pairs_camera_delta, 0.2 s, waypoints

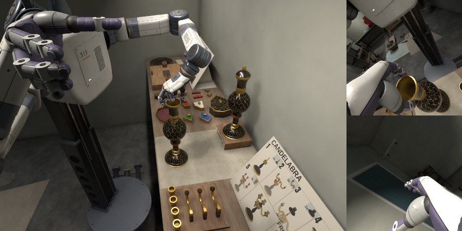R -101 -91 258, 96 12 -27, -29 61 -74, 96, tips 15 -12 123, 21 106 124, 4 106 125, -13 107 122, -28 104 102. L 0 -59 926, 5 79 61, 98 -17 14, 60, tips 15 -10 125, 23 -85 126, 6 -85 125, -10 -43 56, -22 -41 51. Base. Camera 884, -5 -79 -62

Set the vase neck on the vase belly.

R: position x=+0 y=+0 z=+0 | L: position x=+0 y=+1 z=+1 rotation rx=+1.7 ry=+20.9 rz=+16.2 grip=-15 thumb thumb_x=+1 thumb_y=-15 thumb_z=-1 index index_x=-1 index_y=+9 index_z=-1 middle middle_x=+0 middle_y=+10 middle_z=-1 ring ring_x=+0 ring_y=+0 ring_z=+0 little little_x=+0 little_y=+0 little_z=+0 | base forward=+0 left=+0 turn_left=+0.0
